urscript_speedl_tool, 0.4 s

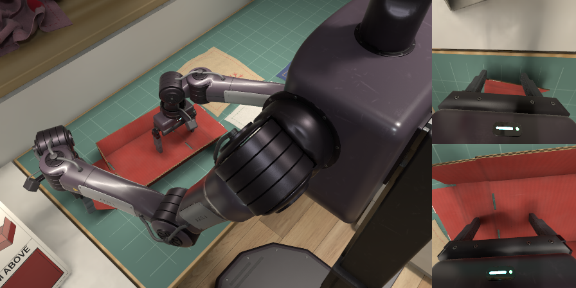R -94 964 767, -1 100 1, -74 0 -67, 110. L -318 934 538, 8 99 -10, -68 13 72, 76. Base. Camera 979, 2 79 61, 100 -3 0

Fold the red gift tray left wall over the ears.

speedl(in_tool([0.000, 0.000, 0.000, 0.00, 0.00, 0.00]), a=5) # right
rq_move(0) # right
speedl(in_tool([-0.017, -0.001, -0.012, 0.04, 0.02, 0.09]), a=5) # left
rq_move(82) # left
set_base([0.000, 0.000, 0.000])
